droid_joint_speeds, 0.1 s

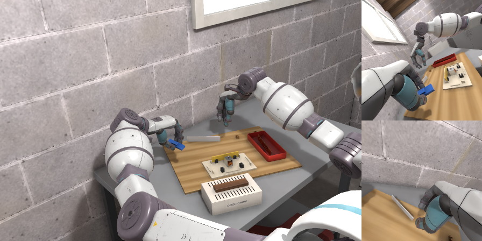R joints 82 24 -24 68 30 -77 32, 994 -290 970, 6 22 -97, 96 -27 0, 28, tips 21 34 153, 30 82 155, 5 82 155. L joints 94 14 -46 47 100 -68 -64, 953 -17 972, 8 -39 -92, -19 90 -40, 15, tips 21 -40 152, 28 -76 154, 5 -76 155. Torso joints 443. Camera -62 527 1645, 78 -44 -45, -52 -85 -7

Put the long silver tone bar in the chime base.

[0.11, -0.17, -0.18, -0.10, -0.54, -0.18, 0.78, 0.76, 0.000, 0.000, 0.000, 0.000, 0.000, 0.000, 0.000, 0.000, 0.000, 0.00, 0.00, 0.00, 0.00, 0.00, 0.00, 0.00, 0.99, 0.000, 0.000, 0.000, 0.000, 0.000, 0.000, 0.000, 0.000, 0.000, 0.001]
